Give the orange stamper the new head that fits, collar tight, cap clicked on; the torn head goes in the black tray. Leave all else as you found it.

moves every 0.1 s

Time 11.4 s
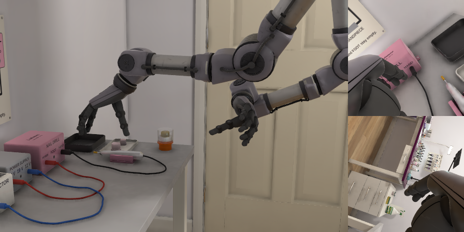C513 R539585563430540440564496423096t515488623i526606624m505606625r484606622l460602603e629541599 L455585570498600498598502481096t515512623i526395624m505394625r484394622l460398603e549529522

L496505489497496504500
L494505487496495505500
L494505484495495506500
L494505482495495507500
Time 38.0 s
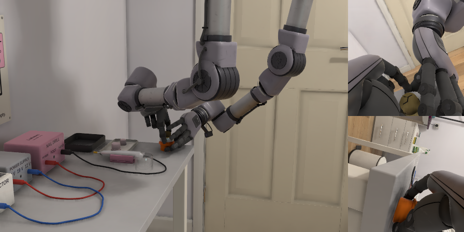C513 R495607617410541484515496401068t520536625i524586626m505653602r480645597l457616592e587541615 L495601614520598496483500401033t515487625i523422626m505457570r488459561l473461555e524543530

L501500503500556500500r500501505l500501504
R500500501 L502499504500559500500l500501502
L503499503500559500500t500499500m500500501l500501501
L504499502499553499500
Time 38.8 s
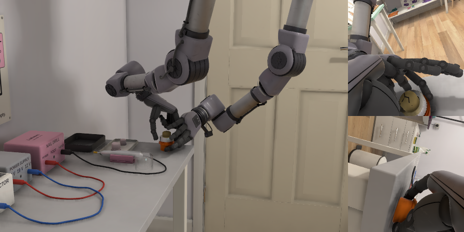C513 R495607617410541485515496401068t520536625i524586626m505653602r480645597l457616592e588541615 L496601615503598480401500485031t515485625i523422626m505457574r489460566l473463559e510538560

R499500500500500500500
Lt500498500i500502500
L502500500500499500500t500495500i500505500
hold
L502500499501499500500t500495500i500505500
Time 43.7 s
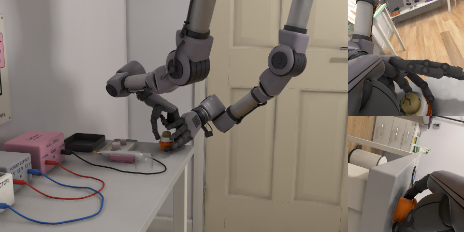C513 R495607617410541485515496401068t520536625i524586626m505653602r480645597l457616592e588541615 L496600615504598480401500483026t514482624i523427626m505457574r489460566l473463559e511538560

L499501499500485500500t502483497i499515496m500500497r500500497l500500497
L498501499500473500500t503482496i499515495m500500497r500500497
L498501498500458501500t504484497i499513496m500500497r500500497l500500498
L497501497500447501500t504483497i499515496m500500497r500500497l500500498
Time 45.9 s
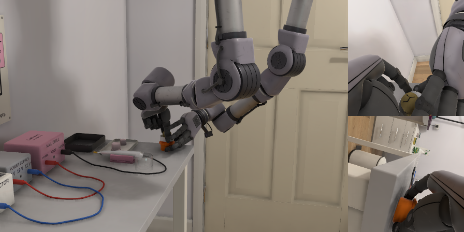C513 R495607617410540484516496401068t520536625i524586626m505653602r480645597l457618591e588541616 L495600613520598507537500407024t513481624i523428625m505456563r488457556l472460551e537541522

L501500501500502500500
L501500501500513500500
L501500502501527501500t501501500i500499500
L500500503500542501500t501502500i500498500
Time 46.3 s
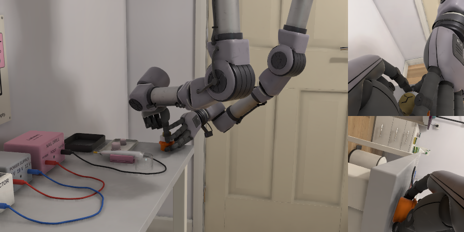C513 R495607617410541485515496401068t520536625i524586626m505653602r480645597l457617592e587541615 L495600614520598503517500401027t513482624i523426625m505456563r488457556l472460551e533542524

L500500504500553500500t500504500i500497500
L500499504500558499500t500503500
L501499504500560499500t500501500m500501502r500501502l500501502
L502499503500559500500t501500500i500499500m500501506r500501505l500501504
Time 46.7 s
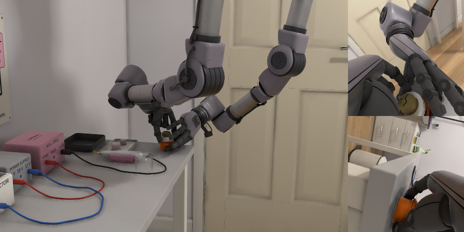C513 R495607617410541485515496401068t520536625i524586626m505653602r480645597l457616592e587541615 L495601614517598489448500415031t513486624i523423625m505456563r488457556l472460551e517542541

L504499502499557499500i500499500m500500506r500501505l501502505
L504499501499549499500t501500500m500500506r500501506l500501505
L502499502499537500500m500500505r500501505l500501504
L501499499499520500500i500499500r500501504
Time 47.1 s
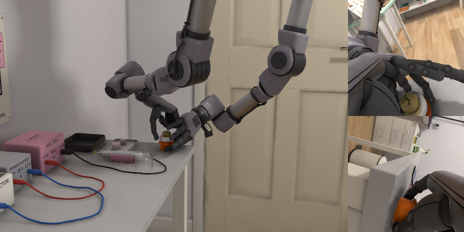C513 R495607617410541485515496401068t520536625i524586626m505653602r480645597l457616592e588541615 L496600615504598480402500479031t514486624i523424625m505457572r489459563l473463558e511538559

L502499499l500500501
Li500497500
hold
Lt501498500i500501500m500500501r500500501l500500501
L501500499500499500500t501495500i500504500
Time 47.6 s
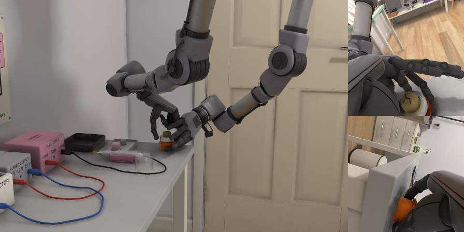C513 R495607617410541485515497401068t520536625i524586626m505653602r480645597l457616592e588542615 L496600615503598479401500485030t515485624i523424625m505457574r489460566l473463559e511538560

Li500505500
L501500499500499500500t500496500i500499500
Lt500498500i500502500
L501500499500498501500t500492499i499509498m500500498r500500498l500500498
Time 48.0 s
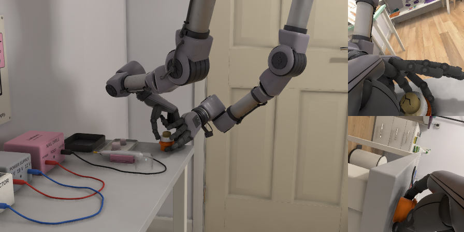C513 R495607617410541485515496401068t520536625i524586626m505653602r480645597l457616592e588542615 L496600615504598479401501484026t515482624i523427626m505457574r489460566l473463560e511538560

L500500499500494501500t501485497i499515496m500500497r500500497
L499500499500484500500t502483497i499516496m500500497r500500497l500500497
L498500499500472500500t503482497i499517496m500500497r500500497
L498501499500458501500t504484497i499515496m500500497r500500497l500500498
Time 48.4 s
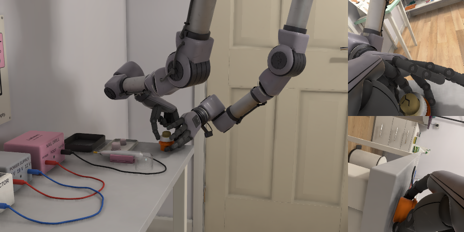C513 R495607617410541485515496401068t520536625i524586626m505653602r480645597l457616592e588541615 L496600615508598480408500462024t513481624i523429625m505456571r489460563l473463557e511539555

L498501498500447501500t504482497i499516496m500500497r500500497l500500498
L498500497501442500500m500500497r500500497l500500498
L498501496501441500500m500500497r500499497l500500498
L499501496501441500500m500500497r500499497l500499498
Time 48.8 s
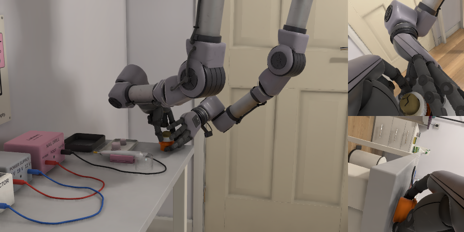C513 R495607617410541484515496401068t520536625i524586626m505653602r480645597l457616592e587541615 L495600614519598492463499407023t513481624i523429625m505456567r488460559l473463554e521543535

L500500496501442500500
L501500496501452500500t505483497m500499498r500499499l500499498
L501500497501463501500
L501500499500479501500
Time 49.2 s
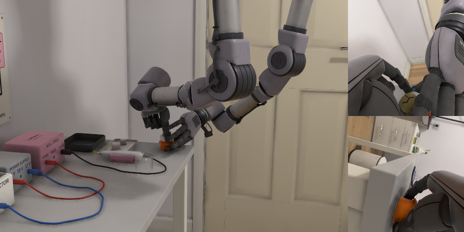C513 R495607617410541484515496401068t520536625i524586626m505653602r480645597l457617592e587541615 L495600613520598507532500405024t513481624i523429625m505456564r488458557l473461552e536541522

Lt505484497m500499499r500499499l500499499
hold
hold
L501500500500500500500t504488498i499511497l500499500
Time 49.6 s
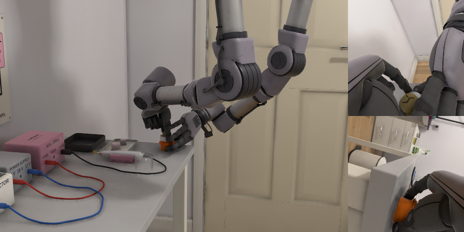C513 R495607617410540484516496401068t520536625i524586626m505653602r480645597l457618591e587541616 L495600613520598508538500407024t513481624i523429625m505455563r488457556l472460551e538541522

L501501500500501500500t502496499i500504499l500500501
Lt500501500i500499500l500501500
L500500500500502501500
L500500501500513501500t500501500
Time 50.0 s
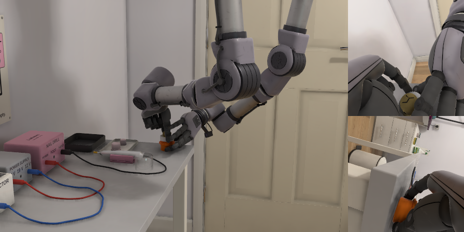C513 R495607617410540484516496401068t520536625i524586626m505653602r480645597l457618591e588541616 L495600613520598507535500406027t512482624i523427626m505455563r488457556l472461551e537541522

L500501502500526500500i500499500
L500500503500541500500t500503500i500497500
L501500503501553500500t501505500i500495500m500501503r500501503l500500503
L501499504501558500500t501503500m500501506r500501505l500501505
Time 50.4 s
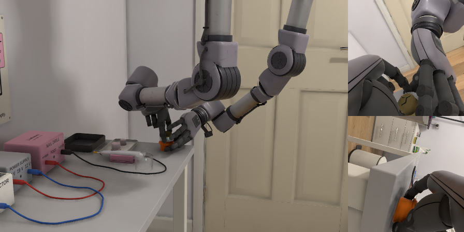C513 R495607617410541485515496401068t520536625i524586626m505653602r480645597l457616592e587541615 L496601614520598495480500402031t513485624i523424626m505455564r488458556l473461552e525543530

L501499504500560500500t502501500i500498500m500500506r500501505
L502499504499560500500t501499500m500500506r500501506l500501505
L503499502499557499500t501499500m500501505r500501505
L503498501499549499500m500501504r500501504l500500503
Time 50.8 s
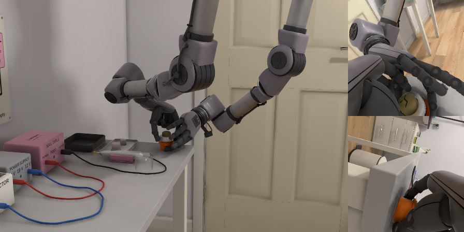C513 R495607617410541485515496401068t520536625i524586626m505653602r480645597l457616592e587541615 L496600615509598483412500453032t515486624i523422626m505456572r489459564l473463558e513540552

L502499501499536499500
L502500500499520499500
hold
hold
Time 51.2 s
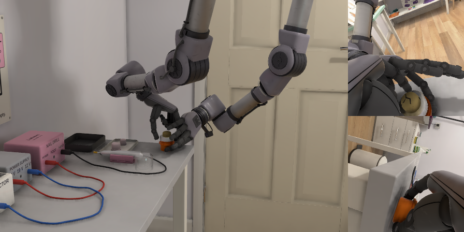C513 R495607617410541485515497401068t520536625i524586626m505653602r480645597l457616592e588542615 L496600615504598480401501485031t515485624i523423626m505456574r489460566l473462559e511538560

Li500498500
Lt500498500i500501500
L501500499500500501500t500495500i499505500
L501500499500499501500
L501500499t500496500i500501500
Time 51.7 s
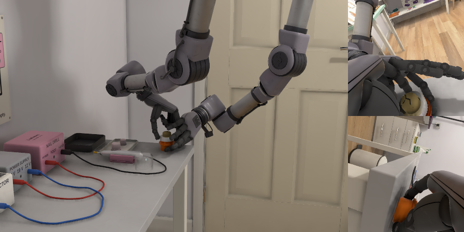C513 R495607617410541485515496401068t520536625i524586626m505653602r480645597l457616592e588542615 L496600615504598479401500484027t515483624i523426626m505456574r489460566l473462559e511538560

Li500503499
L501500499500498500500t501491499i499510498m500500498r500500498l500500499
L501500499500494500500t502485497i499516496m500500497r500500497l500500497
L499500499500484501500t502482497i499516496m500500497r500500497
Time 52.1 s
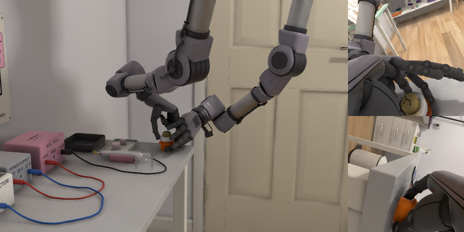C513 R495607617410541485515496401068t520536625i524586626m505653602r480645597l457616592e588542615 L496600615505598479402501480024t514482624i523429625m505456572r489460564l473462558e511538559

L498500499500472501500t503481496i499517495m500500497r500500497l500500498
L498501498500458501500m500500497r500500497l500500498
L497501498500447500500i499517496m500500497r500500497l500500498
L498500497501441500500m500500497r500499497l500500498
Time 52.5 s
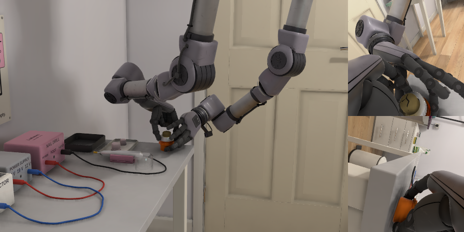C513 R495607617410541485515496401068t520536625i524586626m505653602r480645597l457616592e587541615 L496600615514598484429499430023t513481624i523429625m505456568r489460560l473462555e515542545

L498500496501442500500
L500501496501441500500m500500497r500499498l500499498
L500501496500442500500
L501500496501452500500t505483497m500499497r500499498l500499498
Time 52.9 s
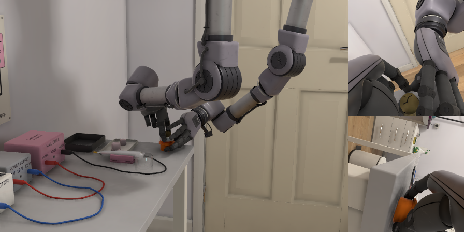C513 R495607617410541484515496401068t520536625i524586626m505653602r480645597l457616592e587541615 L495600614521598500505499400023t513480624i523429626m505456565r488459557l473461553e530542526

L501500497501464501500
L501500499500480501500t506484497i499516495r500499499l500499499
L501500500500492500500t506485498i499516496l500499499
Li499515496
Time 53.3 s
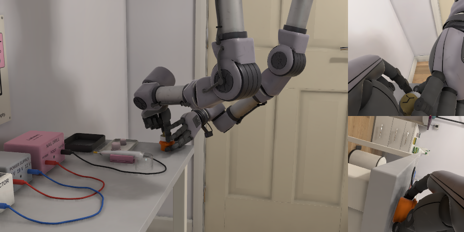C513 R495607617410541484516496401068t520536625i524586626m505653602r480645597l457618591e588541616 L495600613520598507537500407024t513481624i523429625m505455563r488457556l472461551e538541522

Lt506484497
Lt504488498i499511497
L501500500500500501500t501496499i499504499
Lt500501500i500499500
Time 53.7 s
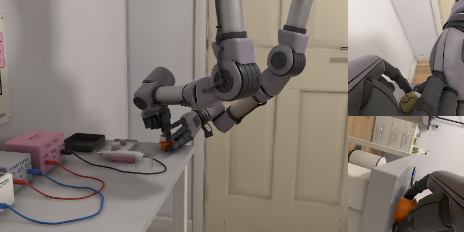C513 R495607617410540484516496401068t520536625i524586626m505653602r480645597l457618591e587541616 L495600613520598507537500407025t513481624i523428625m505455563r488457556l472460551e538541522

L501500500500500500500
L501500500500502500500t501501500
L500500501500513501500t501501500i500499500
L500500502500526501500t501503500i500497500
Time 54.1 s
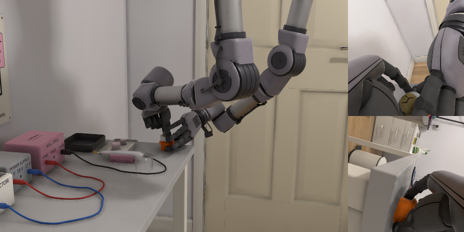C513 R495607617410541484515496401068t520536625i524586626m505653602r480645597l457618591e588541615 L495600613520598505529500404027t513483624i523426626m505455563r488457556l472460551e536541523

L500501503500542500500t501505500i500495500m500501503r500501503l500501503
L500500504500553499500t501504500m500501507r500502506l501502505
L500499504501558499500t501501500i500498500m500502507r500502507l501502505
L502499504500559499500t501499500m500500506r500501505l500501505
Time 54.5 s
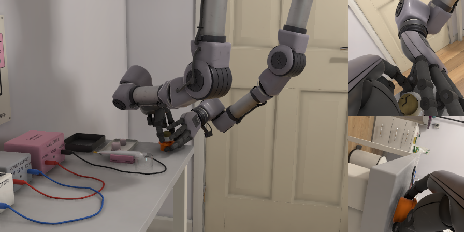C513 R495607617410541485515496401068t520536625i524586626m505653602r480645597l457616592e587541615 L495600614519598493468500405033t514487624i523422626m505457568r489459560l473462555e520543535

L503499503500559500500m500500505r500501504
L503499503500557500500t501499500l500500502
L503499501499549499500l500500501
L503499501498537499500
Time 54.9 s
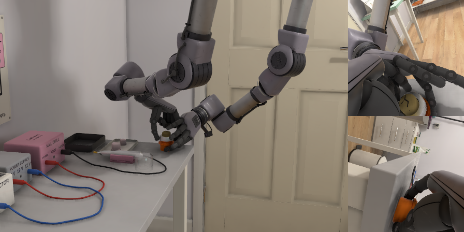C513 R495607617410541485515496401068t520536625i524586626m505653602r480645597l457616592e588541615 L496600615506598482405500468031t515486624i523422626m505457574r489460565l473462559e512539556

L502499499499520500500
hold
hold
L501500499500501500500i500497500
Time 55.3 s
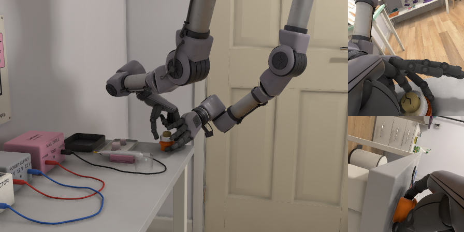C513 R495607617410541485514497401068t520536625i524586626m505653602r480645597l457616592e588542614 L496600615503598480401500484031t515486624i523424626m505457574r489460566l473462559e511538560

hold
Li500497500
Lt500498500i500501500
L502500499500499500500t500495500i499505500
L502500499500498500500t500495500
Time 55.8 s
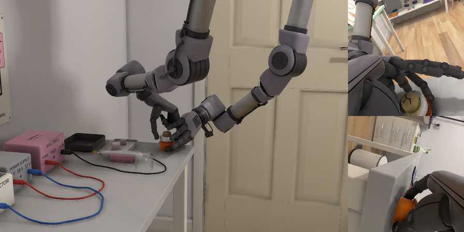C513 R495607617410541485514497401068t520536625i524586626m505653602r480645597l457616592e588542615 L496600615504598479401501485028t515483624i523426626m505457574r489460566l473462559e511538560

Lt500496500i500500499
Li500504499
L500500499500498501500t501490499i499511498m500500498r500499498l500500498
L500500499500494501500t502484497i499517496m500500497r500500497
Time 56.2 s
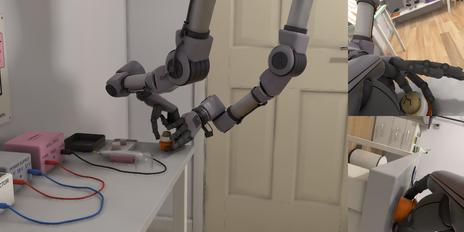C513 R495607617410541485515496401068t520536625i524586626m505653602r480645597l457616592e588542615 L496600615504598479402501482025t514482625i523428625m505457573r489460565l473462559e511538560

L499500499500484501500t502483497m500500497r500500497l500500497
L499501499500472501500t503481496i499517495m500500497r500500497
L498501498500458500500m500500497r500500497l500500498
L497501497500447500500m500500497r500500497l500500498
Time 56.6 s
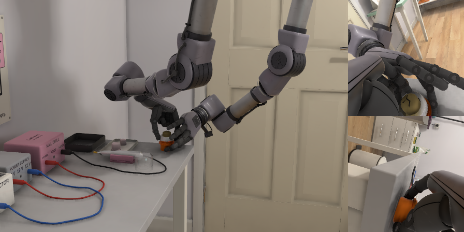C513 R495607617410541485515496401068t520537625i524586626m505653602r480645597l457616592e588541615 L496600615511598482415500447023t513481624i523429625m505457569r489460561l473462556e513540551

L498500496500442500500m500500497r500499497l500500498
L499500496500441500500
L499501496501441500500t506482497m500500497r500499498l500499498
L500501496501443500500
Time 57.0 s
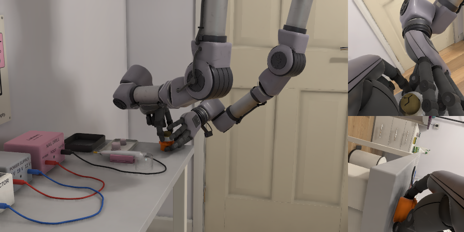C513 R495607617410541484515496401068t520537625i524586626m505653602r480645597l457616592e588541615 L495600614521598496484499401023t512481624i523429625m505457566r488459558l473462553e525543530

L501500496501452500500
L502500497501464501500m500499498r500499499l500499499
L501500498501479501500
L502500500
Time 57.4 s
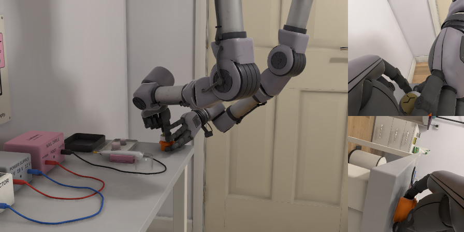C513 R496607617410541484516496401068t519537625i524586626m505653602r480645597l457617591e588541615 L495600613519598508536500407024t513480624i523429625m505456563r488458556l472461552e538541522

Lm500499499r500499499l500499499
L501500500500498500500
L501500500
Lt506483497i498516496
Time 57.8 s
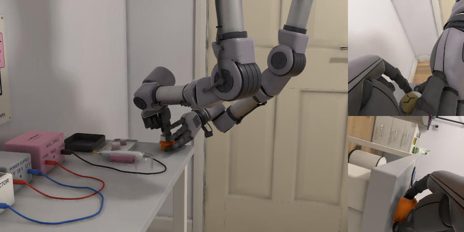C513 R495607617410540484516496401068t520537625i524586626m505653602r480645597l457617591e588541616 L495600613520598508538500407024t513481624i523429625m505455562r488457555l472460551e538541522

L500500500500500500500
hold
hold
hold
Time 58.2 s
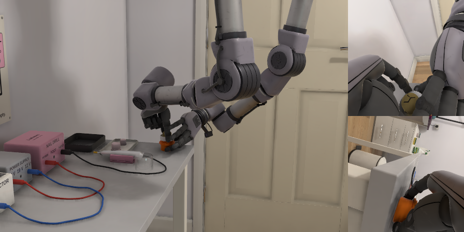C513 R495607617410540484516496401068t520536625i524586626m505653602r480645597l457617591e588541616 L495600613520598507537500407024t514480624i523429625m505455562r488457555l472460551e537541522

L501500500t505486498i499514497
L502500500500500501500t502494499i499506499
Lt500501500i500500499
L502500501500502500500i500499500
L501500501500513500500t501501500
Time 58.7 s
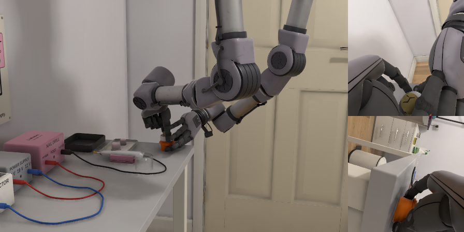C513 R495607617410540484516496401068t520536625i524586626m505653602r480645597l457618591e588541616 L495600613519598507536500407026t513482624i523427625m505455562r488457555l472460551e537541522

L501500502500526500500t501501500
L500501503500541500500t501503500i500499500
L500500504500553500500t501505500i501496500m500501502r500501502l500501502
L500499504501558500500t501503500m500502507r500502506l500501504
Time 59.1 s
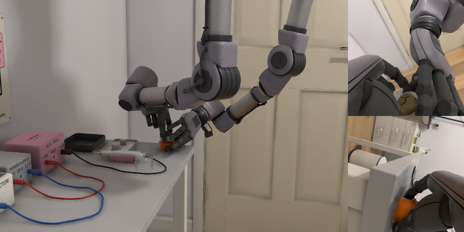C513 R495607617410541485515496401068t520536625i524586626m505653602r480645597l457616592e587541615 L496600614520598495478499402030t514485624i523425626m505455563r488457556l472460551e525543531

L502499504500558499500m500502507r500503507l500501504
L503499503499560499500m500501507r500502506l500501505
L503499503499558499500t500499500m500500505r500501504l500501504
L503499501499548499500m500499504r500500503l500501503
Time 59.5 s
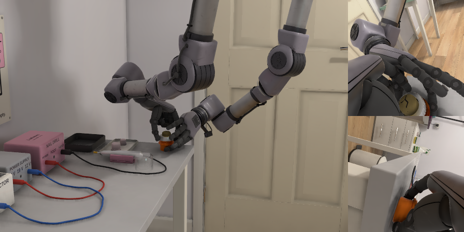C513 R495607617410541485515496401068t520536625i524586626m505653602r480645597l457616592e587541615 L496600614510598482412500452032t515486624i523422626m505457572r489460564l473462557e513540551

L502499501499537500500l500501502
L502499499499520500500
hold
Li500497500
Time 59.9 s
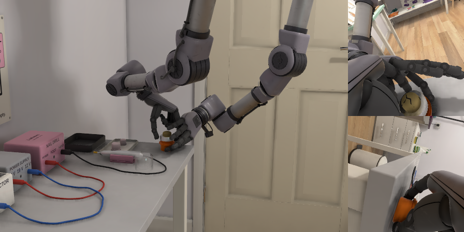C513 R495607617410541485514497401068t520536625i524586626m505653602r480645597l457616592e588542614 L496600615503598479401500485030t515485624i523424626m505456574r489460566l473463559e511538560

hold
Lt500498500i500501500
Lt500495500i499505500
L501500499501499500500t500495500
Lt500495500i500500499
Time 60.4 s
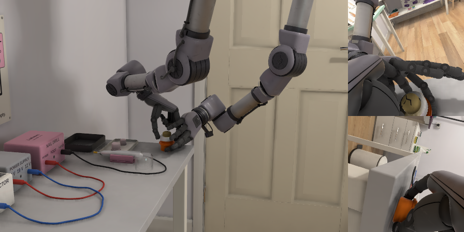C513 R495607617410541485514497401068t520536625i524586626m505653602r480645597l457616592e588542615 L496600615504598479401501484026t515482625i523427626m505456574r489460566l473463559e511538560

L501501499500499501500i500505499
L501501499500498501500t501490498i499511497m500500498r500500498l500499498
L501500499500494500500t502484497i499518496m500500497r500500497l500500497
L499500499500484500500t502483496m500500497r500500497
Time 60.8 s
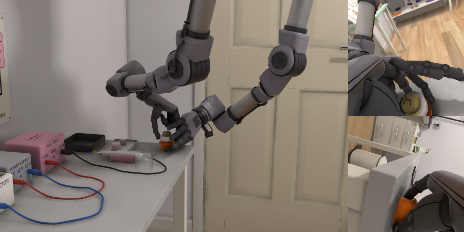C513 R495607617410541485515496401068t520537625i524586626m505653602r480645597l457616592e588542615 L496600615505598480402500480024t514481624i523429625m505456572r489460564l473462557e511538559

L499500499500472501500t503482496i499517495m500500497r500500497l500500498
L498501498500458501500m500500497r500500497l500500498
L497501497500447500500m500500497r500500497l500500498
L497500496500442500500t505482497i499517496m500500497r500499497l500500498
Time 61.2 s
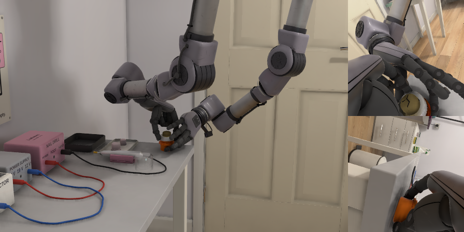C513 R495607617410541485515496401068t519537625i524586626m505653602r480645597l457616592e587541615 L496600615514598485428500431023t512481624i523429625m505456568r489460560l473463555e515542545

L498500496500441500500
L500501496501441500500m500500497r500499498l500499498
L500501496501442500500
L501500496501450500500t505484497i499516496m500500497r500499498l500499498
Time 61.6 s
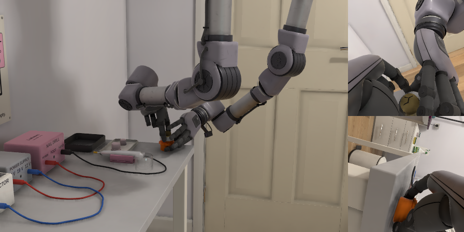C513 R495607617410541484515496401068t520537625i524586626m505653602r480645597l457616592e587541615 L495600614521598500504499400023t513481624i523429626m505456565r488459557l473462553e529542526

L501500497501463501500t505485497i499515496m500499498l500499499
L501500498500479501500r500499499l500499499
Lt505486497i499514496l500499499
Lr500499500
